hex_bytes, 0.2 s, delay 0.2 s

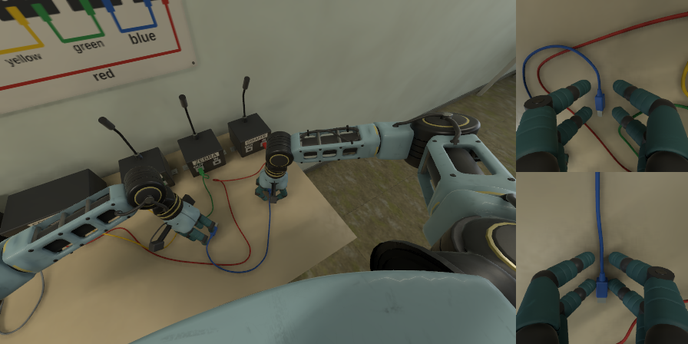R 41 564 305, -5 100 0, -100 -5 7, 15, tips 19 -16 131, 19 15 131, -19 15 131, -19 -15 131. L -158 533 161, 29 95 -12, -88 31 35, 24, tips 19 20 131, 19 -20 131, -19 -20 131, -19 20 131. Base. Head -17 55. Camera 580, 0 82 57, 100 0 0

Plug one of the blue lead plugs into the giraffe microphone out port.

7FE806800800800800DE4800800800800800800800800800800800800800800800800800800C8E800800800800800800800800800800800800800800800800800
